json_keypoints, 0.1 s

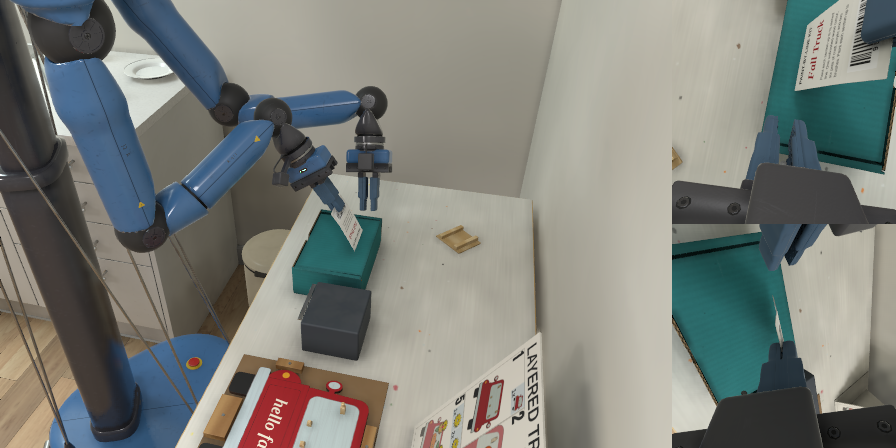R 478 -102 166, 52 -23 -82, 75 -34 57, 0. L 560 -43 117, -10 -50 -86, -92 39 -12, 13. Base. Camera 308 -1108 853, 13 80 -59, 99 -17 0
{"right": {"points": [415.1, -73.9, 264.9, 470.0, -98.6, 160.6, 485.1, -105.5, 172.1]}, "left": {"points": [571.6, 16.2, 220.6, 544.6, -37.1, 115.2, 575.0, -49.9, 119.1]}, "base": [0.0, 0.0, 0.000]}

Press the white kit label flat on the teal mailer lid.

{"right": {"points": [415.3, -74.0, 257.6, 470.3, -98.7, 153.3, 485.2, -105.5, 164.7]}, "left": {"points": [570.3, 15.4, 220.3, 542.8, -37.6, 114.9, 573.1, -50.7, 118.8]}, "base": [0.1, -0.1, 0.000]}
